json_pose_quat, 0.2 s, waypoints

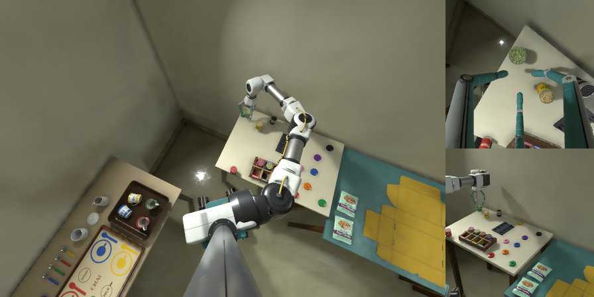R 636 -360 99, -2 0 -100, -58 -82 1, 61, tips 0 -37 199, 32 19 199, -32 19 199. Base. Camera 36 -25 1142, 35 -9 -93, -25 -97 0
{"arm": {"position": [0.636, -0.360, 0.099], "rotation": [0.001, 0.953, -0.303, -0.008], "gripper": 0.061, "thumb": [0.000, -0.037, 0.199], "index": [0.032, 0.019, 0.199], "middle": [-0.032, 0.019, 0.199]}, "base": [0.000, 0.000, 0.000]}

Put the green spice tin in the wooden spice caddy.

{"arm": {"position": [0.684, -0.363, 0.089], "rotation": [0.003, 0.952, -0.308, 0.001], "gripper": 0.062, "index": [0.033, 0.019, 0.199]}}
